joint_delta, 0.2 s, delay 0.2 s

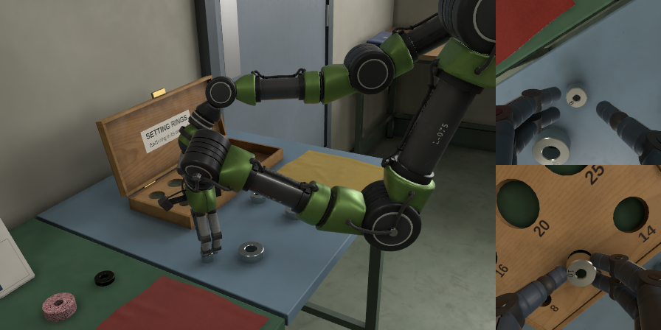R joints -33 55 35 13 -52 159, 690 205 62, 0 0 -100, -65 -76 0, 22, tips 0 -19 145, 12 20 147, -12 20 146. L joints 29 13 104 35 -95 127, 531 396 46, 0 0 -100, 82 -57 0, 36, tips 0 27 146, 12 -26 147, -12 -26 147. Torso joints 582. Base. Camera -41 1047 625, 52 -74 -43, -83 -55 -6

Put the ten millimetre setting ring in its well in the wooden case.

R500506470504523493485t500511496i500491497m500491497 L500500500500500500501t500500500i500500499m500500499 B500500500
